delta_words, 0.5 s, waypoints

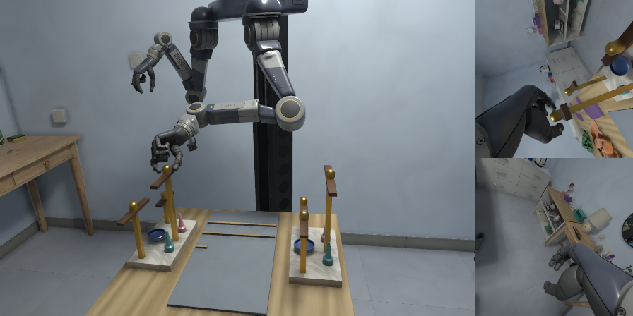R -419 211 1530, 0 100 0, -84 0 -54, 30, tips 15 24 125, 24 70 126, 7 69 125, -10 40 66, -21 39 59. L -218 348 897, 18 44 -88, 98 0 20, 16, tips 15 -25 124, 15 -69 125, 6 -43 73, -10 -40 63, -21 -39 59. Base. Camera 605, -2 34 94, 100 5 0

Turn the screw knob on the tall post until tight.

R right 0 tipaway 0 close 1i500500500m500500500r500500500l499500500 L left 1 up 1 close 7t500494500i500505500m500499502r500500503l501500500 B500500500
